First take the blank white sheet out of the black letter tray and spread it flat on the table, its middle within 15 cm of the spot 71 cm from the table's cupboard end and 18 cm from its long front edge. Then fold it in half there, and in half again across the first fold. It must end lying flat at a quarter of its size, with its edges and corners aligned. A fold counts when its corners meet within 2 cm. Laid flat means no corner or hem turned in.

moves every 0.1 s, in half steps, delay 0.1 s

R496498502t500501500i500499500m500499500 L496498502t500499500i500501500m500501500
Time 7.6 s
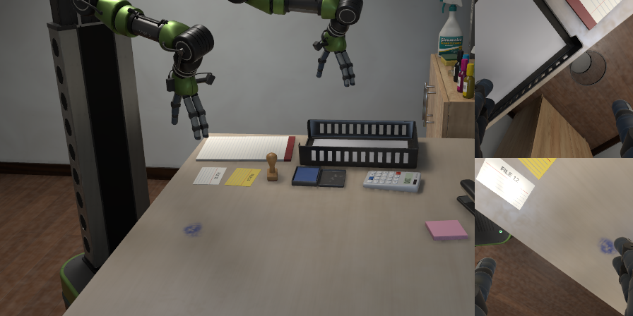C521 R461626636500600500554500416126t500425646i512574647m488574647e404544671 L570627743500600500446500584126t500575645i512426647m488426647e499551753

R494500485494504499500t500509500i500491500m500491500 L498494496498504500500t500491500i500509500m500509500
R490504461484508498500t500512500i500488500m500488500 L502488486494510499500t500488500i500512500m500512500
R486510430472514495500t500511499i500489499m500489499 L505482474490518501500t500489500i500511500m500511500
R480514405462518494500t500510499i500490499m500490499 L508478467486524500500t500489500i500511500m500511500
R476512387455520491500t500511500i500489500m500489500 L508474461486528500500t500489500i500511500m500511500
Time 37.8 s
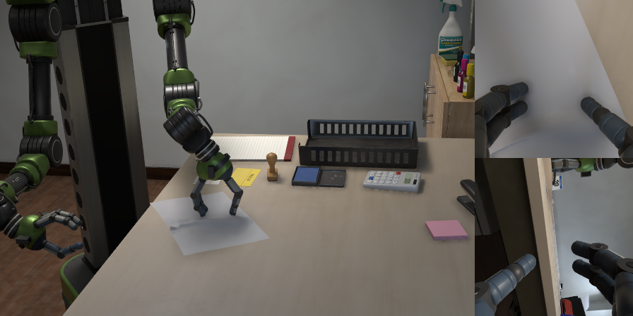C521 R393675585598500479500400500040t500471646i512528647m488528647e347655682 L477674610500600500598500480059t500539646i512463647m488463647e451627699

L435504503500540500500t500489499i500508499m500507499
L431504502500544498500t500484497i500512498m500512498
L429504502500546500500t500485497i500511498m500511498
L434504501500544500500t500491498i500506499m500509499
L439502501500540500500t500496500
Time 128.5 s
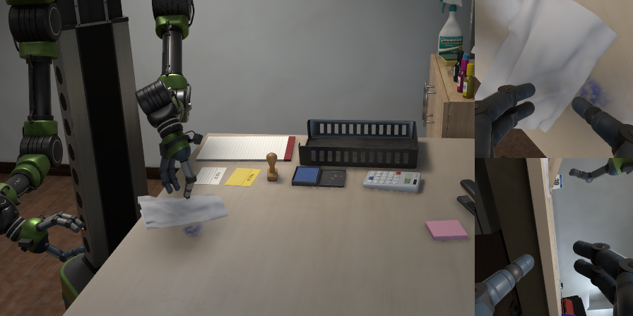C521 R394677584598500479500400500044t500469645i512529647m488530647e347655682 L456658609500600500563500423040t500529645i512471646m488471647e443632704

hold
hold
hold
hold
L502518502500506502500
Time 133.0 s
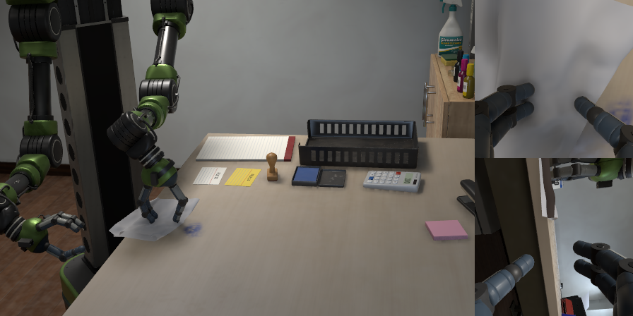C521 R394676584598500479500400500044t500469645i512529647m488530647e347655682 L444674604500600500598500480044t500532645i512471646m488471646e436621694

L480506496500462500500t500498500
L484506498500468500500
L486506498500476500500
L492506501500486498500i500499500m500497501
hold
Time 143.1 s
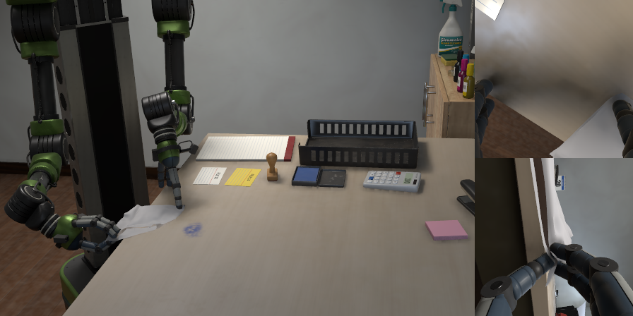C521 R415676585598500479501400508000t500493646i512504648m488504647e352655684 L446674640499600502535502406126t500575645i512426646m488426647e442652735

R502478504467500506500
R503474506463500508500
R501472508459500509500
R503470510457500509500
R503468512455500509500
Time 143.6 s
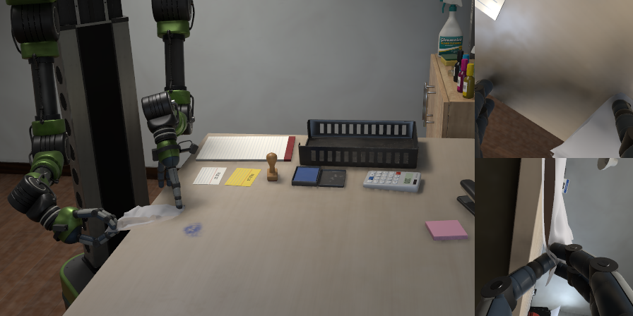C521 R415671586598500479507406533000t500493646i512504648m488504647e352656689 L446674640499600502535502406126t500575646i512426646m488426647e442652735

R504468515455500509500
R504468515455500509500
R504468517455500509500
R504468517455500509500
R504470519455500509500
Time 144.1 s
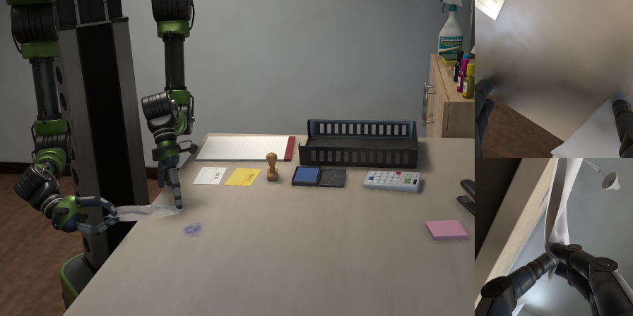C521 R416664589598500479513423562000t500493646i512504647m488504647e352658695 L446674640499600502535502406126t500575646i512426646m488426647e442652735

R504472521455500509500 Lt500496501
R505474523455502509500
R505476525453502509500
R505476525453500509500
R505478525455500509500
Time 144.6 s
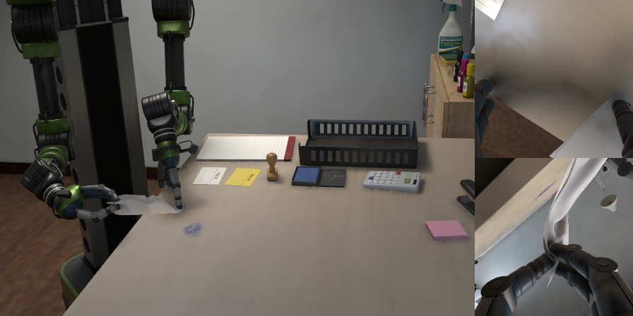C521 R417658593598499479518449584000t500493646i512503647m488504647e351659703 L446674640499600502535502406126t500575645i512426646m488426647e442652735

R507478527455500509500
R507482529455500509500
R507484531455500509500
R507484531455500509500
R507486531454500511500
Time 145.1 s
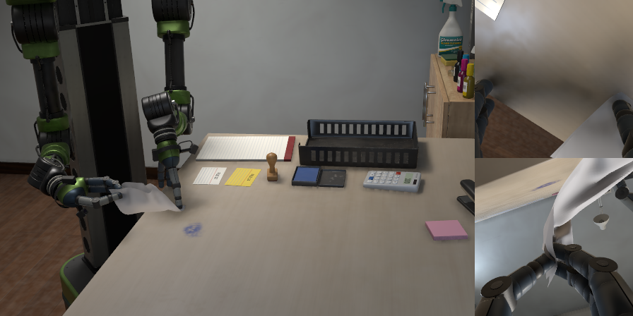C521 R418654598598499480520481596000t500493646i512503647m488504647e350659710 L446674640499600502535502406126t500575645i512426646m488426647e442652735

R509488531454500511500 Lt500496502
R509490531455500509500
R507492531457500507500
R505496529461500508500
R505498525465500508500 Lt500496502
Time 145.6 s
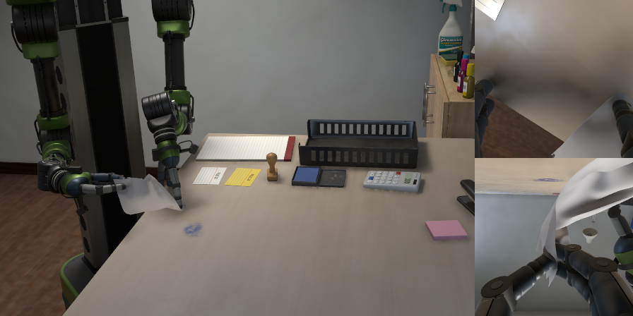C521 R419652605598500480520515597000t500493646i512503647m488504647e348659717 L446674640499600502535502406126t500575645i512426646m488426647e442652735

R506498521469500507500
R506498519473500505500
R504498517477500504500
R503498512484500502500
hold
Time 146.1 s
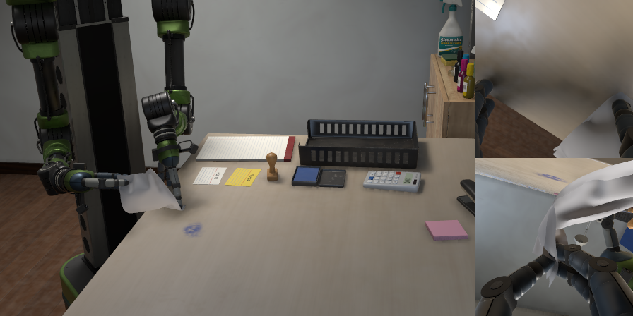C521 R420652609598500480519535592000t500493646i512503647m488504647e347659720 L446674640499600502535502406126t500575646i512426646m488426647e442652735

hold
hold
hold
R500500498506500501500
R499500494512500499500
R497498488519500496500
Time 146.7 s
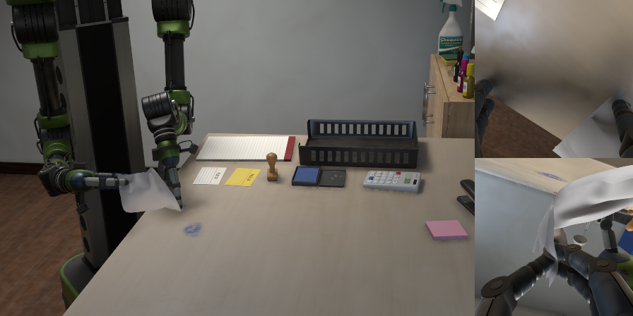C521 R420652609598499480519537591000t500493646i512503647m488504647e347658720 L446674640499600502535502406126t500575646i512426646m488426647e442652735

R496498483523500495500
R496500481529500493500
R496502477533500494500
R495504475539500492500
R493504471543500491500 Lt500496501
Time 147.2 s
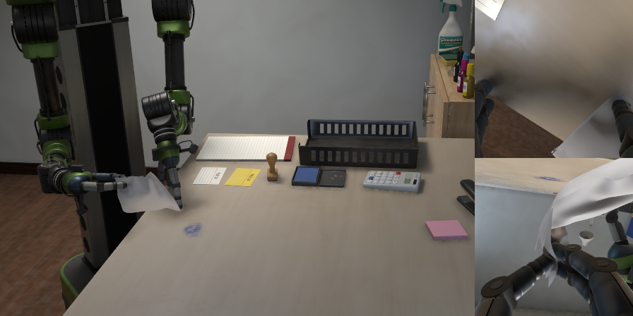C521 R420652606598499480520519596000t500493646i512503647m488504647e348659718 L446674640499600502535502406126t500575646i512426646m488426647e442652735

R493508471545500491500
R491510471547500489500
R493512471547502489500
R493512471549502489500
R493514471549500491500
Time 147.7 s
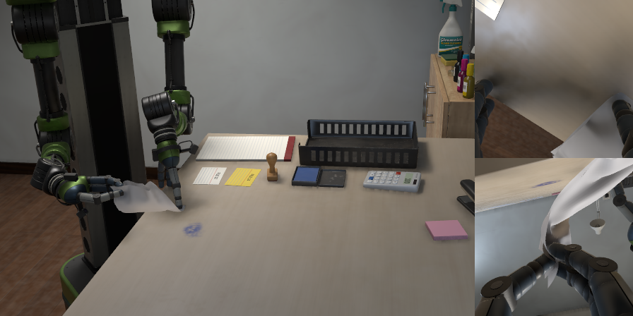C521 R418654599598499480520485597000t500493646i512503647m488504647e350659712 L446674640499600502535502406126t500575645i512426646m488426647e442652735

R493516471547500491500
R493520475547500491500 Lt500496502
R495520477547500489500
R495522477547500489500
R495522477547500489500
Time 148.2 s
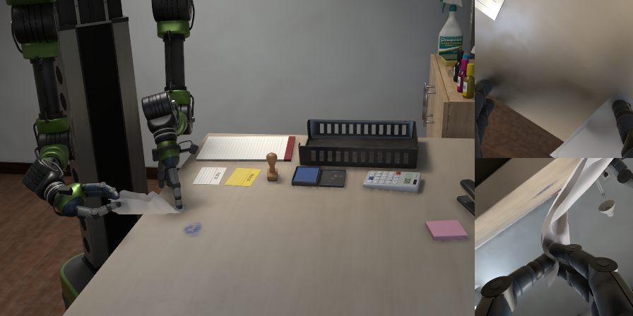C521 R417658593598499480517450585000t500493646i512503647m488503647e351659704 L446674640499600502535502406126t500575645i512426646m488426647e442652735

R494526479547500491500
R496526481549500491500 Lt500496502
R496528483547500491500
R496530485547500491500
R496530485547500491500
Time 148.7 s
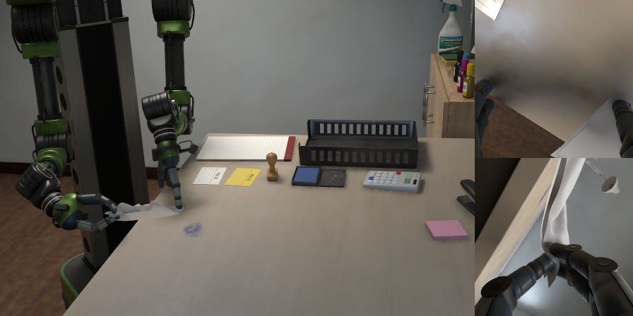C521 R416664589598499479512422562000t500493646i512503647m488503647e352658696 L446674640499600502535502406126t500575646i512426646m488426647e442652735

R495530487547500491500
R497530490545500491500 L502506504
R497530492543500491500
R499526494541500491500
R498524496537500492500
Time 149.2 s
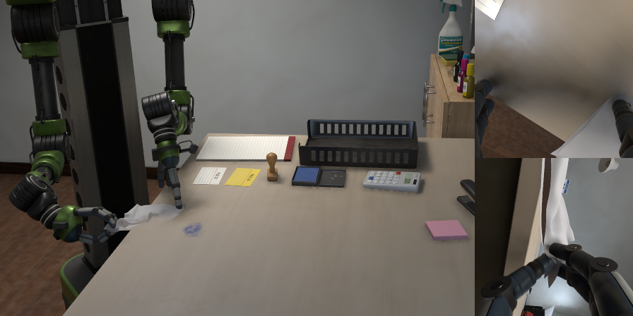C521 R416671586598499479506405532000t500493646i512503647m488503647e352657689 L446674640499600502535502406126t500575646i512426646m488426647e442652735

R498520496531500493500
R498518498525500495500
R498514498519500496500
R500510500514500498500
R500506500
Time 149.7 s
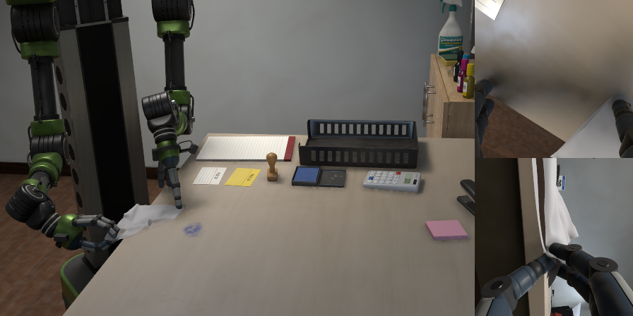C521 R415676585598499479501400509000t500493646i512503647m488503647e352655684 L446674640499600502534502406126t500575646i512426646m488426647e442652735

R500502500504500500500
hold
R500500502500500500500 Lt500495501
hold
hold
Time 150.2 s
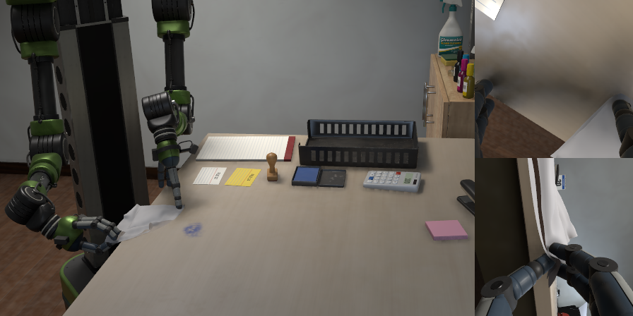C521 R416677585598500479501400505000t500493646i512504647m488503647e353655683 L446674640499600502534502406126t500575645i512426646m488426647e442652735

R498498502 L502494504t500495502
L502482504
L500466498
L497458488502498500500t500499501
L492464467502498500500t500503499
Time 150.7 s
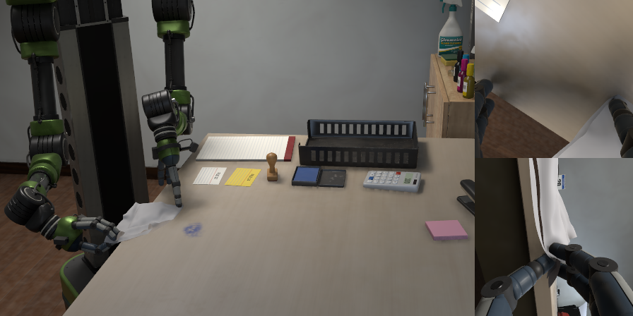C521 R415677584598500479501400505000t500493646i512503647m488503647e352655683 L446672640498600503535503406126t500571647i512426646m488426647e442652733

L488476446502496500500t500504499
R502498502 L486486430504496500500
L484492424
L484498426502496502500
L485506434
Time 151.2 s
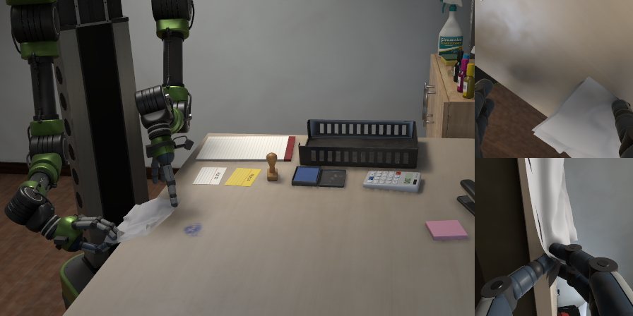C521 R415677584598500479501400505000t500493646i512503647m488503647e352655683 L443667628498600506537506407126t500575646i512426646m488426647e441645721

L491520455
L495534475
L499536492
L500532500
L500520502500500500500
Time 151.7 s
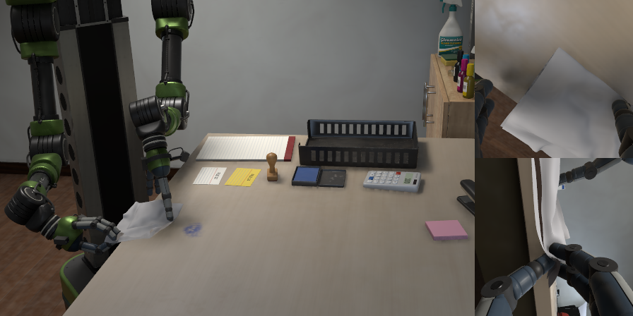C521 R415677584598500479501400505000t500493646i512503647m488503647e352655683 L441672619497600506538507408126t500575646i512426646m488426647e440641714

hold
hold
Lt500499500
hold
hold
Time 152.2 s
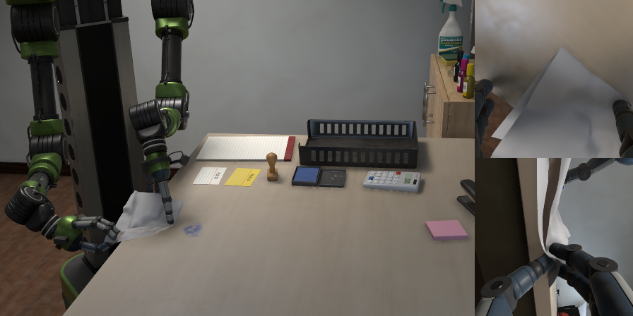C521 R415677585598500479501400505000t500493646i512503647m488503647e352655683 L441674618498600504538505408126t500576645i512426646m488426647e440641715

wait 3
R502496502496500502500
R502492504490500503500
R502486504483500504500 Lt500499501
R501482506479500504500
R501480506475500505500
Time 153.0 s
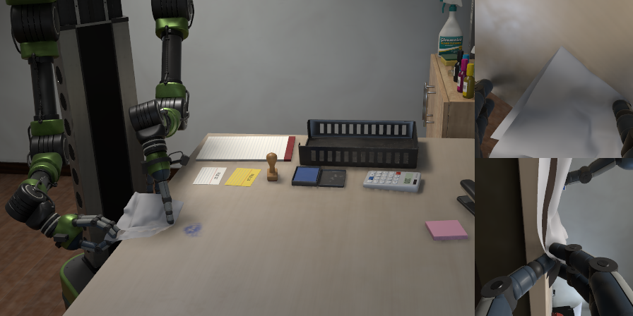C521 R415675585598500479503401511000t500493646i512503647m488503647e352655684 L441674618498600504538505408126t500576645i512426646m488426647e440642715

R501476506469500507500
R503474508465500508500 Lt500498500
R503472510461500508500
R505468513457500509500
R504468517455500509500 Lt500498501
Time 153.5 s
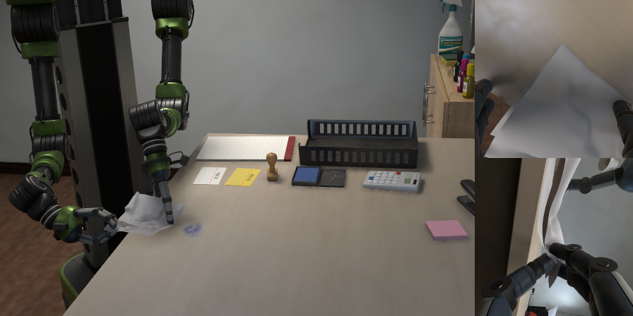C521 R416670586598500479507407535000t500493646i512503647m488503647e352657689 L441674618498600504538505408126t500576645i512426646m488426647e440642715

R504468519453500509500
R504470519453500509500
R504470519455500509500
R504472521455500509500
R505474525455500509500 Lt500497502
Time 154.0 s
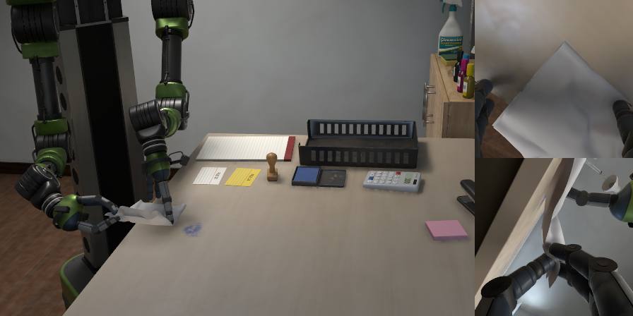C521 R416664590598500479513425564000t500493646i512503647m488503647e352658697 L441674618498600504538505408126t500576645i512426646m488426647e440642715

R505476527453500509500
R507476527453500511500
R507478527453500511500
R507480529453502509500
R507484531455502509500
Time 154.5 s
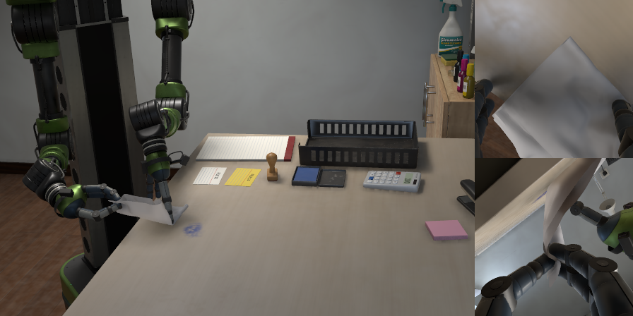C521 R418659595598500480518452586000t500493646i512503647m488504647e351659705 L441674618498600504538505408126t500575646i512426646m488426647e440642715

R507486531455500509500
R507486531455500509500
R507488531455500507500
R507490531457500507500 Lt500498500
R505494529461500508500
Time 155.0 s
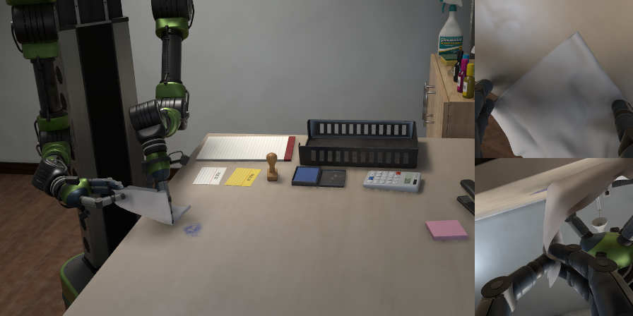C521 R419656602598500479520485597000t500493646i512503647m488504647e349659713 L441674618498600504538504408126t500575646i512426646m488426647e440642715

R503496525465500506500
R504496523471500505500
R504496519475500505500 Lt500498501
R502496514479500504500
R501496512484500502500
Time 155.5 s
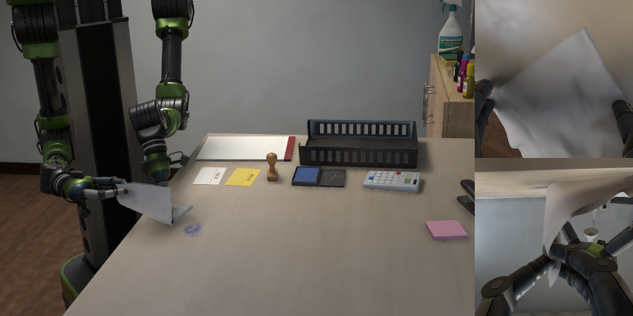C521 R420656606598500479520508598000t500493646i512503647m488504647e348659718 L441674618498600504538505408126t500575645i512426646m488426647e440642715

L502506504
hold
Lt500498501
R500498502
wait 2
R498498498506500499500
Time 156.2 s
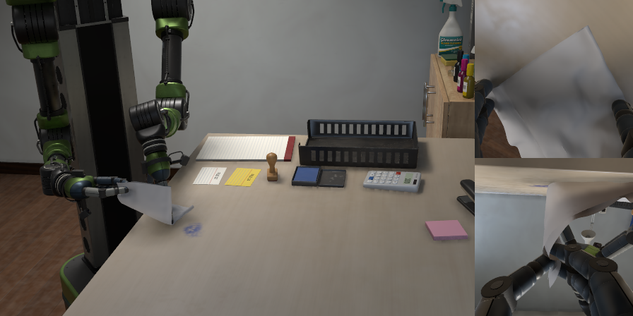C521 R420656607598499479520513597000t500493646i512503647m488504647e347659719 L441674618498600504538505408126t500575645i512426646m488426647e440642715

R497498494512500497500
R495498487521500496500
R496500483525500495500
R496500479531500493500
R495502477535500492500
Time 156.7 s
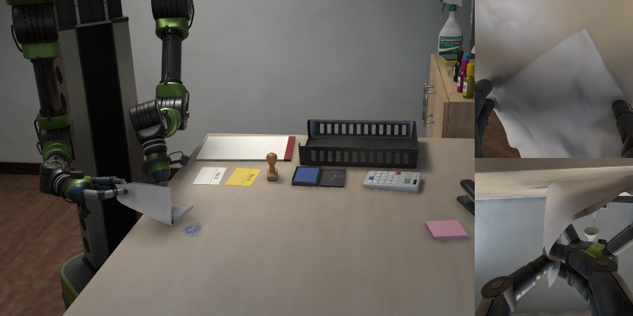C521 R420656605598499479521503598000t500493646i512503647m488504647e348659718 L441674618498600504538505408126t500575645i512426646m488426647e440642715

R493504473541500493500
R493508471545500491500
R493510469547500491500
R493512469547500489500
R493514471547500491500 Lt500498502
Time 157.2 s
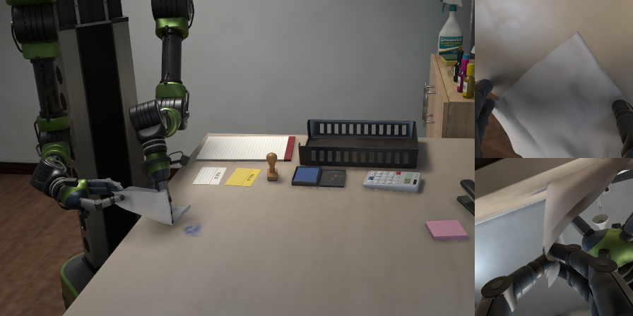C521 R418657599598499480519473594000t500493646i512503647m488504647e350659712 L441674618498600504538505408126t500575645i512426646m488426646e440642715

R493514471547502491500
R495518473549500491500
R495520473549500489500
R495522475547500489500
R495524477547500489500 Lt500498500
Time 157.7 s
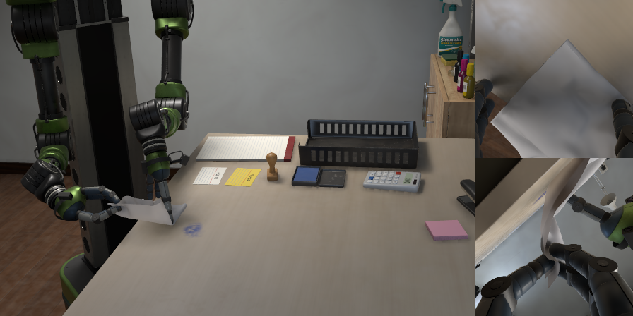C521 R417661593598499479516440578000t500493646i512503647m488503647e351659703 L441674618498600504538504408126t500575646i512426646m488426647e440642715

R496526479547500491500
R496526481547500491500
R496528483549500491500
R498528486547500491500
R497528488547500491500
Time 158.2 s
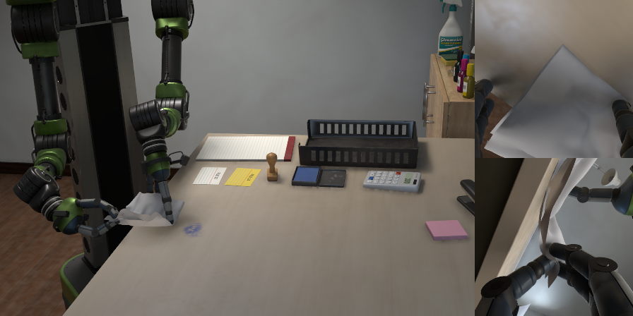C521 R416667588598499479511415552000t500493646i512503647m488503647e352658695 L441674618498600504538504408126t500575645i512426646m488426647e440642715

R499528490543500491500
R499526492541500491500
R499524494535500492500
R498520496531500493500
R500518496527498495500
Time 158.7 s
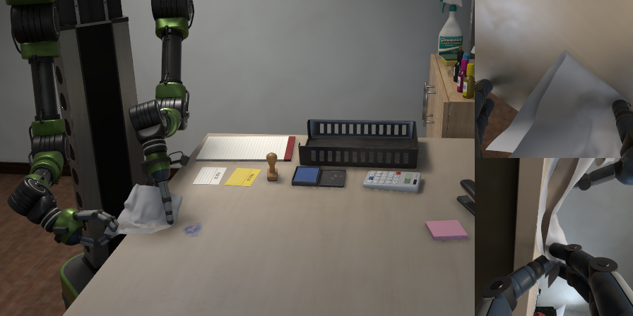C521 R415673586598499478504403522000t500493646i512503647m488503647e352656687 L441674618498600504538505408126t500575645i512426646m488426647e440642715

R500514498521498496500
R500510498516500498500
hold
hold
R502500502
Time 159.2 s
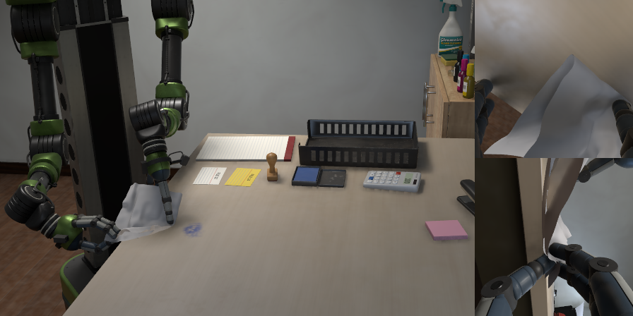C521 R415676585598500479501400507000t500493646i512503647m488503647e352655684 L441674618498600504538505408126t500575645i512426646m488426647e440642715

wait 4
R502500502
Lt500497501
hold
hold
L502494504
L502482504
L502466504
L500456502
